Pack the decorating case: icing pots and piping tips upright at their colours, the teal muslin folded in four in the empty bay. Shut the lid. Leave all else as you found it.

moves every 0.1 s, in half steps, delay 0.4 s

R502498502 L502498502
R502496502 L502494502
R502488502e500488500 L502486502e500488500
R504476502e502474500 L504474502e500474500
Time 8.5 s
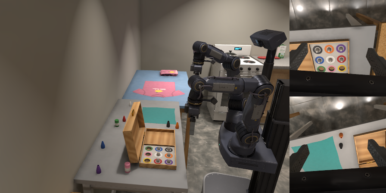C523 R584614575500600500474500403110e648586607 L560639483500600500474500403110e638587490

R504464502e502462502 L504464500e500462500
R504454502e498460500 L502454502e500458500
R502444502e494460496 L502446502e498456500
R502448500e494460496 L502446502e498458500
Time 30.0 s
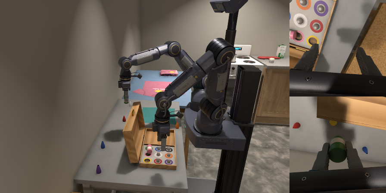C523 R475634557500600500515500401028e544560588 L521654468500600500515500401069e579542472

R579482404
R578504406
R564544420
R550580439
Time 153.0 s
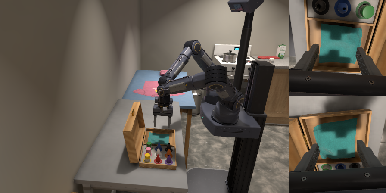C523 R530664558494599489599504486069e581560608 L526663529496600501400496506069e581571480

R535484615504544496500 L448442495502444500500
R535482615504544496500 L440448496502444500500
R535482617506544494500 L426450494502446500500
R535484617504546494500 L416454492502446500500
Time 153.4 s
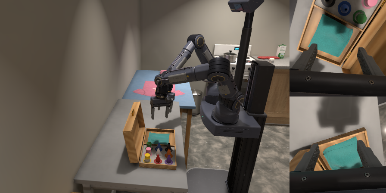C523 R536661579495600492591502460069e588552618 L522648529497600500405497468074e584564485

R533484613504544496500 L412460492500448500500
R531484605504540496500 L412466492500446500500
R526488581504530496500e527488523 L426478494500446500500
R518492558504522498500 L442494494502446500500
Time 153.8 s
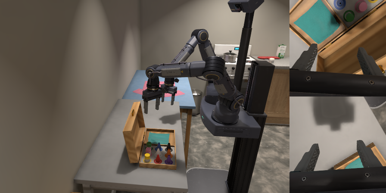C523 R543658603496600496574501432069e597544629 L509636527497600501426498433074e578564490

R511494530 L464508495502448500500e468528519
L480516497500454502500
R502500502500500498500 L492512500500472502500
hold
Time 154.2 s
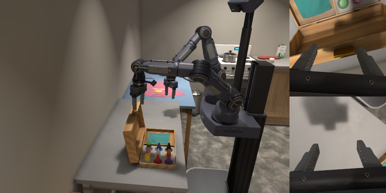C523 R550655624498600499551500414069e605541638 L491630526498600501458500409074e566570499

R502500500500500500500
hold
R502498500 L504500500
L504514500
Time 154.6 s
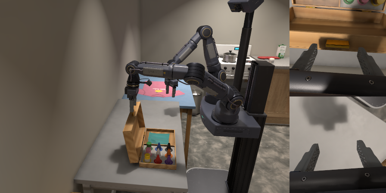C523 R551654628499600500547500412069e606540639 L485632525498600501488500401074e561574501

L502530500
L502534502
L502530502
L504516500
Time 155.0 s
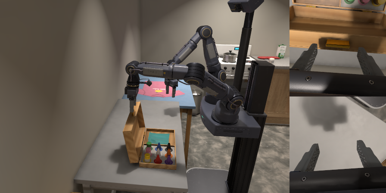C523 R551654628499600500547500412069e606540639 L485632525498600501488501401074e562574501

hold
L502498502
L502498502500500500470
hold
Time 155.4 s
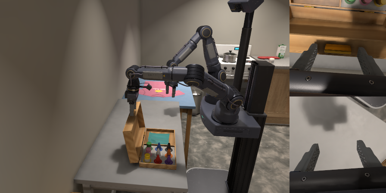C523 R551654628499600500547500412069e606540639 L485639525498600501488501401074e561576500

hold
hold
hold
hold
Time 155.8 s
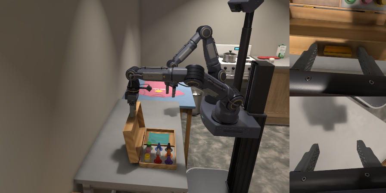C523 R551654628499600500547500412069e606540639 L485640525498600501488501401074e561576500

hold
L502498502500500500493
L502498502500500500504
hold
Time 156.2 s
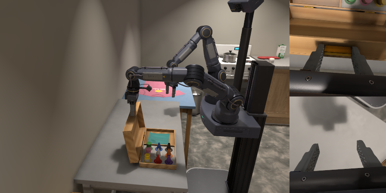C523 R551654628499600500547500412069e606540639 L485640525498600501488501401050e561576500

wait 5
L532492497
L560488494
L584488492
L590494492e563460464
L592502492e563464468
L590510492e563464476
L588516492e562464482
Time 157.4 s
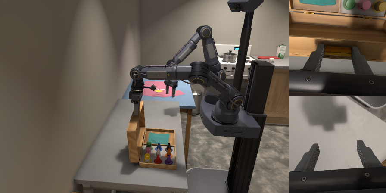C523 R551654628499600500547500412069e606540639 L493638524497600500488500401050e566571497

L588524492e560466486
L584530492e554472491
L582538494
L576544494
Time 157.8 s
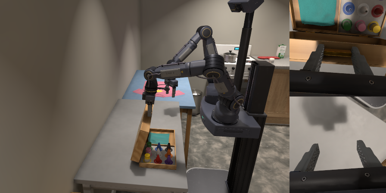C523 R551654628499600500547500412069e606540639 L511640522497600500488500401050e580562491

L574550494
L568556494
L562562494
L554566495
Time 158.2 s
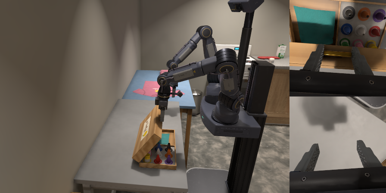C523 R551654628499600500547500412069e606540639 L528647520497600500488500401050e592556489

L550572497
L542576497e473528479
L536576497e465536477
L526566499e466534483
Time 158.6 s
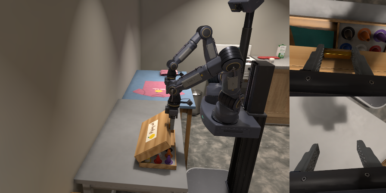C523 R551654628499600500547500412069e606540639 L542660519497600500489500401050e597553488

L518552500e468530489
L510536500e476524491
L508526500e480520493
L506524500e482518492
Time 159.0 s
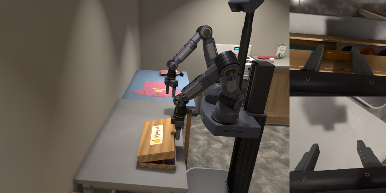C523 R551654628499600500547500412069e606540639 L550676518497600500489500401050e593558485

L506522502e484516494
L506514502
hold
hold
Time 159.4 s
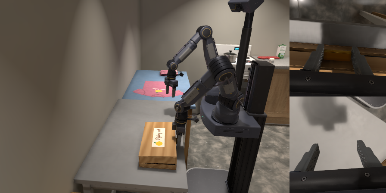C523 R551654628499600500547500412069e606540639 L551684518497600500489500401050e587563484

hold
L504498502500500500525
hold
hold
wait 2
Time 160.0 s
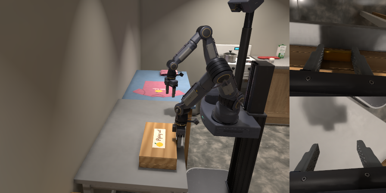C523 R551654628499600500547500412069e606540639 L552687518497600500489500401050e584565483

hold
L502486500
L506462500
L512436492
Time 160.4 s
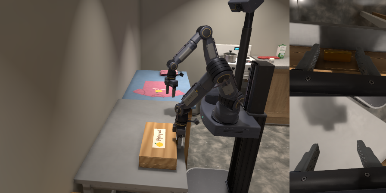C523 R551654628499600500547500412069e606540639 L552687518497600500489500401073e585565483

L513416478
L511412458
L506420436
L504430420
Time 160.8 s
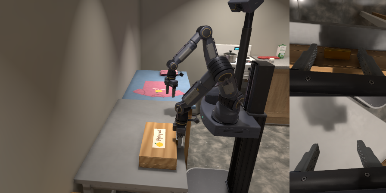C523 R551654628499600500547500412069e606540639 L552684518497600501489500401075e587562484

L504438418
L502448428
L501462446
L501476468
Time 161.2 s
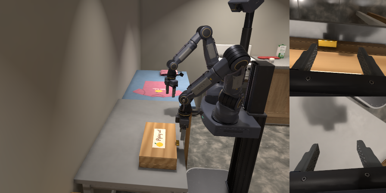C523 R551654628499600500547500412069e606540639 L554666509497600500489500401075e606551488

L504488486
L502496498
hold
hold
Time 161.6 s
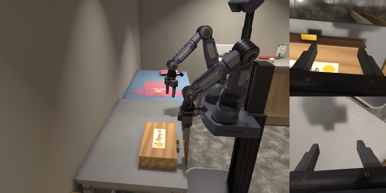C523 R551654628499600500547500412069e606540639 L554656494497600501489500401075e615545494

hold
hold
hold
hold
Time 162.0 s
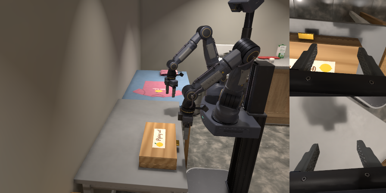C523 R551654628499600500547500412069e606540639 L554654492497600501489500401075e615545494

hold
hold
hold
hold
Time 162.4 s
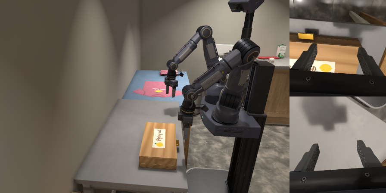C523 R551654628499600500547500412069e606540639 L554654492497600500489500401075e615545494

hold
hold
hold
hold
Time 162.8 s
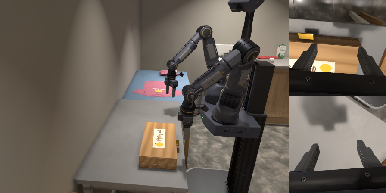C523 R551654628499600500547500412069e606540639 L554654492497600500489500401075e615545494

done
